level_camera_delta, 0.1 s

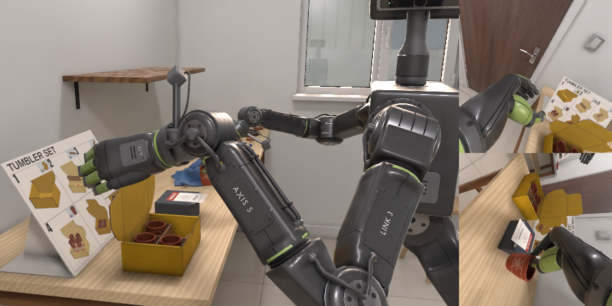R -74 361 1257, -57 78 24, -39 0 -92, 0, tips 15 35 125, 17 49 125, 6 45 63, -10 42 56, -22 42 51. L -201 193 693, -38 48 79, 90 -1 44, 40, tips 15 -19 124, 21 -74 126, 4 -74 125, -12 -75 122, -27 -77 109. Base. Camera 507, 0 24 97, 100 -1 0

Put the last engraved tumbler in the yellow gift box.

R490488447500495500501t502513496i501493497m500499500r500500500l500500500 L500500500500500500501t499500501i500499500m500500500r500500500l500500500 B500500500
